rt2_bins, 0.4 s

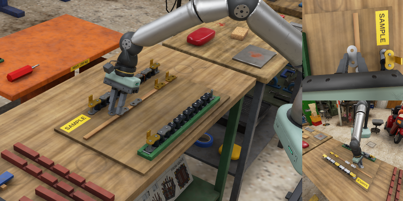R 698 -40 74, 19 25 -95, 80 -61 1, 20. Camera 727 1237 887, -10 -85 -52, -99 7 8

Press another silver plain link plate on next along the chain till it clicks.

0 57 142 145 128 128 128 254
